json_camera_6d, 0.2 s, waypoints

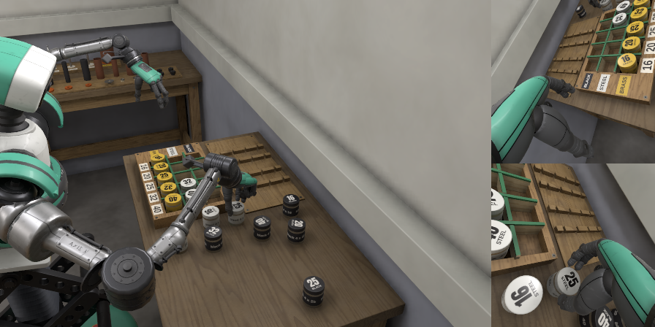R -27 114 1165, 1 84 54, 42 -49 76, 51, tips 15 13 125, 24 79 125, 7 80 125, -10 40 66, -22 40 59. L -337 -218 1473, -1 85 53, -91 -22 35, 93, tips 15 7 124, 24 -101 126, 7 -101 125, -10 -40 66, -21 -39 60. Base. Camera 1642, -1 -84 -54
{"right": {"position": [-0.027, 0.114, 1.165], "rotation": [-0.910, -0.217, 0.354, 0.415, -0.493, 0.765], "gripper": 0.051, "thumb": [0.015, 0.013, 0.125], "index": [0.024, 0.079, 0.125], "middle": [0.007, 0.080, 0.125], "ring": [-0.010, 0.040, 0.066], "little": [-0.022, 0.040, 0.059]}, "left": {"position": [-0.337, -0.218, 1.473], "rotation": [-0.412, 0.480, -0.774, -0.911, -0.223, 0.347], "gripper": 0.093, "thumb": [0.015, 0.007, 0.124], "index": [0.024, -0.101, 0.126], "middle": [0.007, -0.101, 0.125], "ring": [-0.010, -0.040, 0.066], "little": [-0.021, -0.039, 0.060]}, "base": [0.000, 0.000, 0.000]}

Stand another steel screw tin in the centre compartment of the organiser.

{"right": {"position": [-0.027, 0.119, 1.168], "rotation": [-0.909, -0.219, 0.355, 0.417, -0.491, 0.765], "gripper": 0.027, "thumb": [0.015, 0.019, 0.125], "index": [0.024, 0.070, 0.125], "middle": [0.007, 0.071, 0.125], "ring": [-0.010, 0.040, 0.066], "little": [-0.021, 0.040, 0.058]}, "left": {"position": [-0.337, -0.218, 1.473], "rotation": [-0.420, 0.484, -0.768, -0.908, -0.224, 0.355], "gripper": 0.093, "thumb": [0.015, 0.007, 0.124], "index": [0.024, -0.101, 0.126], "middle": [0.006, -0.101, 0.125], "ring": [-0.010, -0.040, 0.066], "little": [-0.021, -0.039, 0.060]}, "base": [0.000, 0.000, 0.000]}
